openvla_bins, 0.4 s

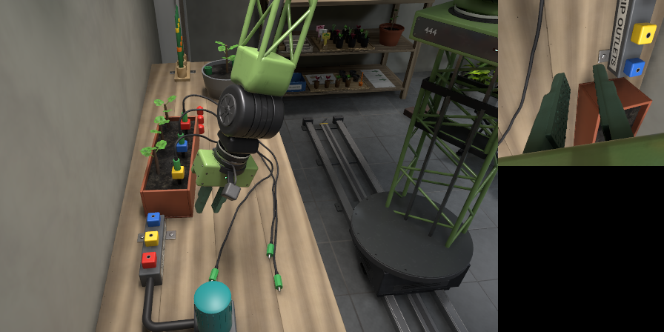R -88 90 784, -37 75 55, -86 -5 -51, 26. Base. Camera 646, 0 -79 -61

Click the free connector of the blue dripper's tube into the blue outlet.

137 155 120 83 164 125 65 128 128 128
